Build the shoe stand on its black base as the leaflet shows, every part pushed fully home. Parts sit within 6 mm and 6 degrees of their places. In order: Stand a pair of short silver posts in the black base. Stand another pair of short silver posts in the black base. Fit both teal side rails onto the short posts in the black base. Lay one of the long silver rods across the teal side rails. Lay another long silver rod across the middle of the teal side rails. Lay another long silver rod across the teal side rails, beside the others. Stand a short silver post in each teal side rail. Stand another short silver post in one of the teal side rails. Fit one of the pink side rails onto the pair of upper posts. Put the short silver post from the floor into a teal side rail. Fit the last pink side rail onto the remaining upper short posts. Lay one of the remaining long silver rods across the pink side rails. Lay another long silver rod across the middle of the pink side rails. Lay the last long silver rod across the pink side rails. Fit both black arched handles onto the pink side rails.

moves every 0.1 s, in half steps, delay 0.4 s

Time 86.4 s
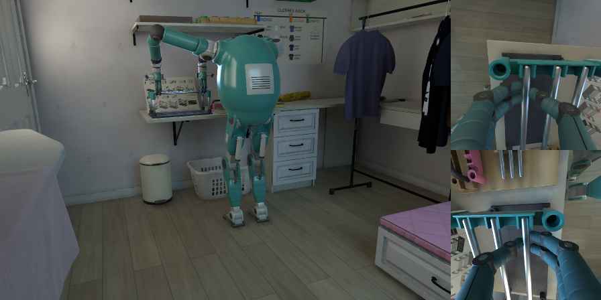C514 R455541841495599514535514408005t500490644i512512646m488512646e521452860 L379540814495599513466486593006t500511644i512489646m488489646e399447742

R499500503t500499500i500501500m500501500 L500506500500500500500t500501500i500499500m500499500
R497498503t500498500i500502500m500502500 L500502500t500502500i500498500m500498500
R499494503t500498499i500503500m500503500 L500498500t500503500i500497500m500497500
R499486503t500497500i500504500m500504500 L500484500t500504500i500496500m500496500
R501474504t500492500i500508500m500508500 L503470503t500508500i500493500m500493500
R507462508498500501500t500492501 L513460512
R516452515i500504500m500504500 L529456526t500505501
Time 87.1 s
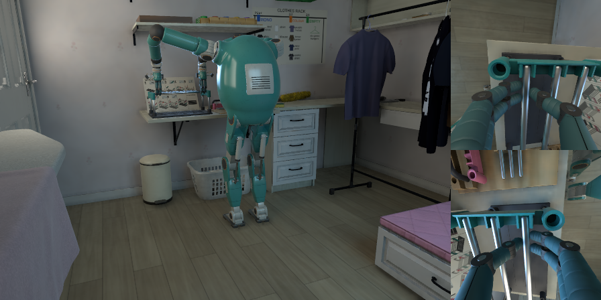C514 R455540841495599513536514408011t500487645i512514646m488515646e521452860 L379539814495599513466486593011t500514645i512486646m488486646e399447742

R531456531 L551464545497500499500
R545464545497500499500 L570476562496500500500
R557480556495500498500t500499500 L580488571496500500500
R564490564 L582496572497500497500
R567498565497500497500 L584502571497500497500i500499501
